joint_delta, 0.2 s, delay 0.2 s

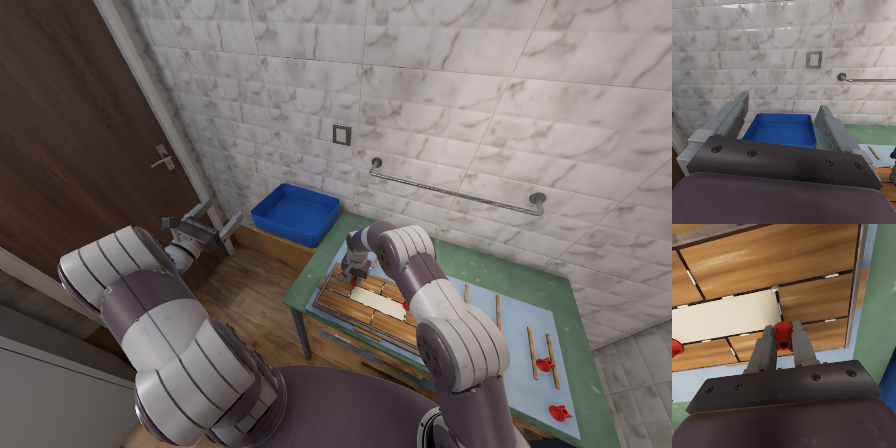R joints -28 46 26 68 0 40 42, 482 35 84, 0 0 -100, 25 97 0, 25. L joints 60 -5 61 89 -70 -82 -160, 443 431 400, 98 -16 7, -14 -97 -21, 94. Torso joints 766. Base. Camera 23 18 826, 70 14 -70, 19 -98 0

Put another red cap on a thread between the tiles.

R499507497493501504683475 L499500500500500500500500 B500500500
